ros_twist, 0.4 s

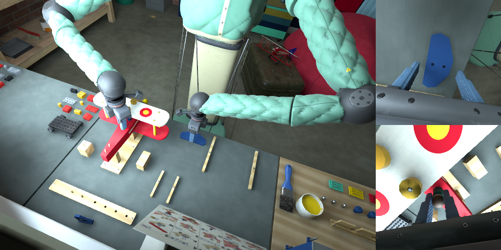R 650 -195 162, 0 0 -100, 50 86 0, 21. L 486 77 39, 0 0 -100, -100 0 0, 76. Base. Camera 1080 187 854, -60 -15 -78, -35 93 9

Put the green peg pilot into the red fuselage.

right_twist: {linear: {x: 0.000, y: 0.001, z: -0.039}, angular: {x: 0.00, y: 0.00, z: 0.00}}
right_gripper: {position: 0.001}
left_twist: {linear: {x: -0.003, y: -0.002, z: -0.061}, angular: {x: 0.00, y: 0.00, z: -0.02}}
left_gripper: {position: 0.076}
cmd_vel: {linear: {x: 0.000, y: 0.000}, angular: {z: 0.000}}
